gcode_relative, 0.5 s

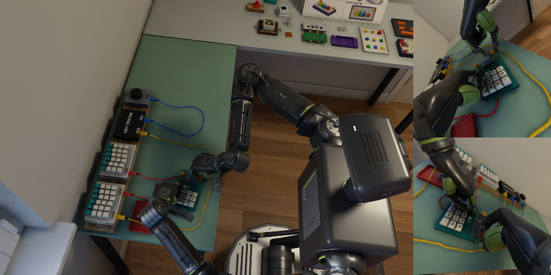R 418 -144 50, 2 1 -100, 95 -32 2, 8, tips 15 33 124, 24 54 125, 7 58 126, -10 41 61, -21 40 55. L 508 -63 13, -1 -10 -99, 6 99 -10, 0, tips 33 -78 94, 29 -110 121, 6 -40 64, -10 -38 59, -22 -38 55. Base. Camera 379 390 1140, 3 -55 -84, -99 -12 4

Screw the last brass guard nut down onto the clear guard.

T1 G91 G1 X0.7 Y-2.1 Z-0.5 A-1.5 B-0.3 C-58.2 S0.0
T1 M100 (thumb) -0.3 3.2 -0.7
T1 M100 (index) -1.0 -0.8 -0.9
T1 M100 (middle) -0.9 -2.5 -1.6
T1 M100 (ring) 0.1 0.9 -2.1
T1 M100 (little) -0.5 1.1 -2.5
T2 G91 G1 X0.4 Y0.9 Z-0.2
T2 M100 (index) 1.0 -1.6 -0.4
